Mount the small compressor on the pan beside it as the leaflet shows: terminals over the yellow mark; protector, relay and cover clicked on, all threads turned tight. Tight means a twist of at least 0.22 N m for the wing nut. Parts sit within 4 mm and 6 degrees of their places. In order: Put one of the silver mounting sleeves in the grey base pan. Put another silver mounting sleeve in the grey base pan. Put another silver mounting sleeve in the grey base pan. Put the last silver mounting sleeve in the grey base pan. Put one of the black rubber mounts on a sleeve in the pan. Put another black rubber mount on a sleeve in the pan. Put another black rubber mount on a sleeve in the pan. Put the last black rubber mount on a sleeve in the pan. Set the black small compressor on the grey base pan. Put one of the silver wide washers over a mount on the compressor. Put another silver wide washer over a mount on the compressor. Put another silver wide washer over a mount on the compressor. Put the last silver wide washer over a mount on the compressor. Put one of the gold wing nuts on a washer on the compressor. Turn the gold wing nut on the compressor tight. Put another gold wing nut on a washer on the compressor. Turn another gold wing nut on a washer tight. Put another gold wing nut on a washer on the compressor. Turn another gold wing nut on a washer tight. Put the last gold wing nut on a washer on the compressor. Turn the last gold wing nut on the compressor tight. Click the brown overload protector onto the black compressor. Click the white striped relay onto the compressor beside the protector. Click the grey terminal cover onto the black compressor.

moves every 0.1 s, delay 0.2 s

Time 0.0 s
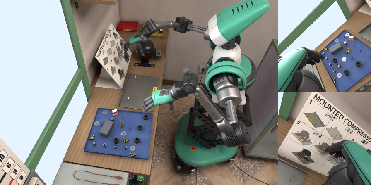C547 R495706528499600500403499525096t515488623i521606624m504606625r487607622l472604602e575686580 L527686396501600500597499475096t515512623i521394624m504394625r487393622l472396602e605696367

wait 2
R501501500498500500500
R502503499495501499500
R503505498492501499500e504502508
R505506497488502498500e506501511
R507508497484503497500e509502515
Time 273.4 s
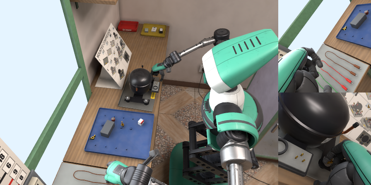C547 R531748510500600500404500529027t515516625i515572625m506543574r490540566l479539559e633686539 L486705326500600500579500439027t516482606i517424607m506457574r490460566l479461559e579686288

R493501517i499506500
R500500519i499507501
R507500518i499507501
R513500514i499507501
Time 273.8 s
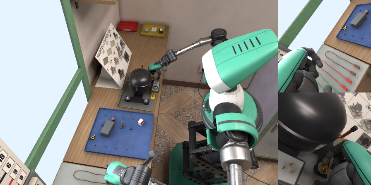C547 R527748515500600500404500528027t515516625i516573625m506544574r490540566l479539559e629686540 L486705326500600500579500439027t516482606i517424607m506457574r490460566l479461559e579686288

R517500508i499504500e519499493
R518500501i499501500
R516501494i499498499
R512501489i499495499
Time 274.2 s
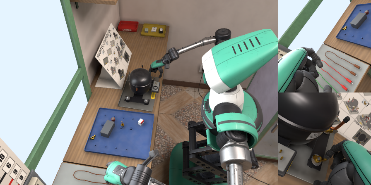C547 R530749519500600500404500528032t515516625i516582626m506544574r490540566l479539559e635685538 L486705326500600500579500439027t516482606i517424607m506457574r490460566l479461559e579686288

R508501486i499492500
R505500486i501489500
R505499489i502486500
R504499489i503483500
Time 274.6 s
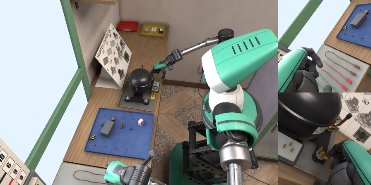C547 R535749517500600500404500529035t515516625i512588625m506544574r490540566l479539559e639685537 L486705326500600500579500439027t516482606i517424607m506457574r490460566l479461559e579686288

R503499488i504481500
R502499488i504479499
Ri505477499
Ri505475498
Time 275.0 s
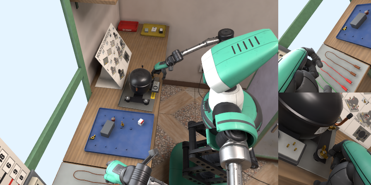C547 R536749515500600500405500531036t515516625i512588625m506544574r490540566l479539559e639685537 L485705327500600500579500439027t516482606i517424607m506457574r490460566l479461559e579686288

Ri506473498
Ri506472497
Ri506471497
Ri506470496
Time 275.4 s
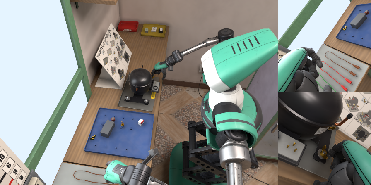C547 R536749515500600500405500531034t515516625i512586625m506544574r490540566l479539559e639685537 L485705327500600500579500439027t516482606i517424607m506457574r490460566l479461559e579686288

Ri506469496
Ri507469495
Ri507468494
Ri507468494
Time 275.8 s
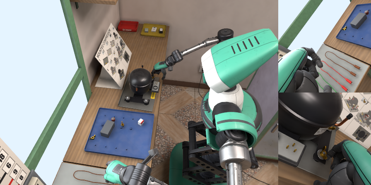C547 R536749516500600500405500531033t515516625i513584625m506544574r490540566l479539559e639685537 L485705327500600500579500439027t516482606i517424607m506457574r490460566l479461559e579686288

Ri506468493
Ri506467493
Lt500502504i499497506
Ri506467492 Lt501509512i498488514
Ri505468492 Lt502519517i498477516
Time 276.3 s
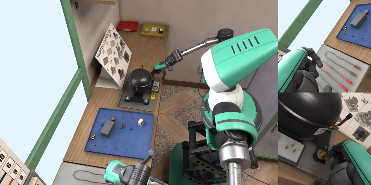C547 R535749516500600501405500531032t515516625i514581625m506544574r490540566l479539559e639685537 L485705327500600500579500439027t516482606i517424607m506457574r490460566l479461559e579686288

Ri505468492 Lt499526512i500475509
Lt500521505
Ri498513505 Lt499511500
Ri496525508 Lt498504499
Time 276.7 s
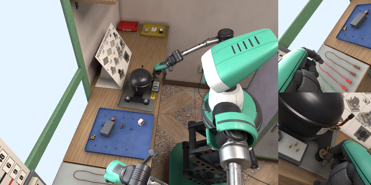C547 R536749513500600499405500530018t515516625i519554620m506544574r490540566l479539559e639685537 L486705326500600500579500439057t518500623i514401624m506457574r490460566l479461559e579686288

Ri496525506
Ri498514502
Ri499506500
R500499500 L499500501t500493501i500508502
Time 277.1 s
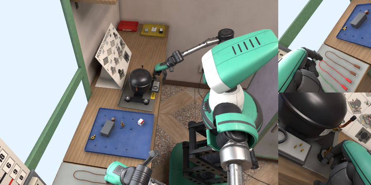C547 R536749513500600500404500529027t515516625i516571625m506544574r490540566l479539559e639685537 L486705326500600500579500439071t515511623i515394623m506457574r490460566l479461559e579686288

R498499509i499503500 L492505512500502500500t500487502i500514502
R497499518i499502500 L484512525500504500500t500484501i500517501
R497495520 L477518537500506500500t500487500i500513500
R499491518i498507500 L473520544500507500500t500489500i500512500e468496511
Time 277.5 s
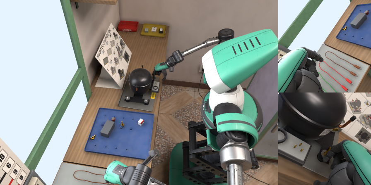C547 R536748513500600499404500528029t515516625i516575625m506544574r490540566l479539559e639684537 L485705327500600500579501439062t515506624i515402625m506457574r490460566l479461559e578686288

R498482515i496510500e504502498 L471520549499507500500t500488500i500513500
R495474511500500500500i497511500 L470520549499507501500t500485500i500513500
R489466514500498500500i499501500 L471524547500507501500i500512500
R484461519500496500500i500498500 L471525545501507501500t500491500i500507500
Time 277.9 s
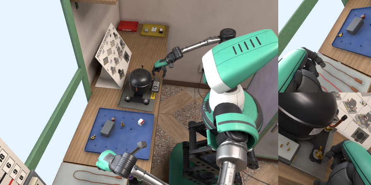C547 R536745519500600500404500528030t515516625i516578625m506544574r490540566l479539559e641684536 L475713343500600500573500431037t515490624i515419625m506457574r490460566l479461559e565685293

R480460525500496500500i501497500 L472525544500507501500t500492500i500504500
R480460527500495500500 L472526545500508501500t500498500i500504500
R479462528500495500500 L472527545500508501500t500497500
R479462528500495500500 L472529544500507501500t500498499i500504499l500499500e467506536
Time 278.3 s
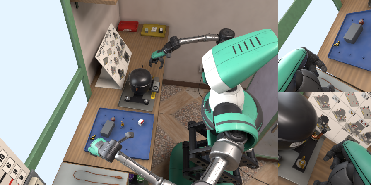C547 R531732525500600500403500525031t515516625i514579625m506544574r490540566l479539559e637685537 L465722360500600500567500425020t515478624i515430625m506457574r490460566l479461559e550686302

R479462528500496500500 L472529543500507501500t500499500i499501500
R479463527500496500500 L472529542500507501500t500498500i500502500
R481467525500496500500 L473530543500507501500t500494499i500506499m500500498r500500498l500500498
R484473521500497500500 L473530542500507501500t500499500i500499500m500500501r500500501l501500500
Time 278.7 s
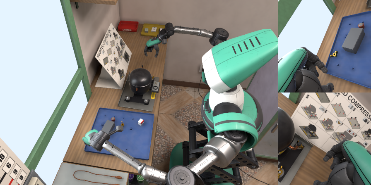C547 R522715537500600499402501518030t515516625i515578625m506544574r490540566l479539559e628686540 L452734380500600500557500418013t515474624i515434625m506457574r490460566l479461559e537689317

R491484513501498500500 L476527539500506501500t500501500i500498500m500500501r500500501l500500501
R497493505 L479523532500505501500
L487514520
R501499500500500501500 L495505508500501501500
